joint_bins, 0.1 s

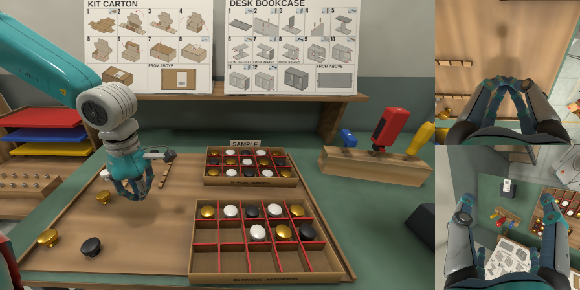R joints 128 21 -92 57 -71 105 147, 496 -43 569, 24 -34 -91, 4 94 -34, 126, tips 0 -73 123, 72 0 123, 0 72 123, -72 0 123. L joints 40 81 -83 124 -123 56 -35, 275 378 85, 1 0 -100, -13 -99 0, 3, tips 0 8 124, 8 0 124, 0 -9 124, -8 0 125. Torso joints 590. Base. Head 37 32. Camera 148 54 406, 68 51 -53, 60 -80 0

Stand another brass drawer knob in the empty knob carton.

128 128 128 128 128 128 128 255 128 128 128 128 128 128 128 128 128 128 128 128 128 129 128 127 129 127 126 3 128 127 128 127 128 128 128 128 128 129 128 128 128 128 128 128 128 128
